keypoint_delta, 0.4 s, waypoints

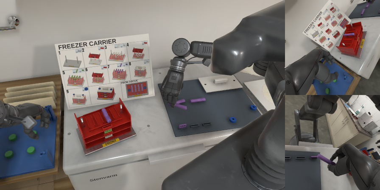R 128 660 639, 1 100 0, -37 0 -93, 3, tips 15 34 124, 16 59 125, 7 45 63, -10 43 56, -22 42 51. L -333 590 449, 0 100 0, -24 0 -97, 31, tips 15 -24 124, 23 -70 125, 6 -70 125, -10 -40 66, -21 -39 60. Base. Camera 782, 0 69 72, 100 0 0

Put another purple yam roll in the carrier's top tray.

R346470474502500494495501509t501508498i501492497m500500500r500500500l501499500 L500500500498500495500500504t500500500i500500500m500500500r500500499l500500500 B500500500
